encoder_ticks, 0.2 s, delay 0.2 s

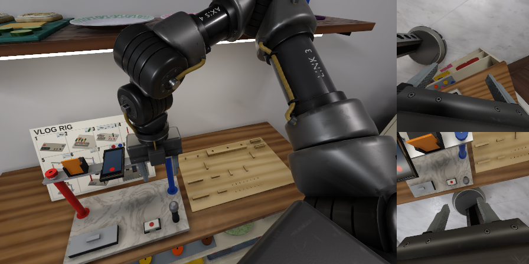R joints 129 24 -110 129 -65 24 35, 407 -162 317, 1 0 -100, -36 -93 0, 63. L joints 144 64 -130 136 -82 22 92, 354 410 296, 0 0 -100, 89 46 0, 110. Torso joints 731. Base. Head -38 38. Camera 117 -54 680, 62 -49 -62, -62 -78 0
3512,2323,793,3515,1303,2325,2449,63,3682,2780,570,3594,1114,2296,3099,110,731,0,0,2048,1611,2484

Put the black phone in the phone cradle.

3518,2337,800,3541,1304,2333,2463,63,3683,2780,570,3596,1114,2296,3100,110,731,0,0,2048,1611,2484
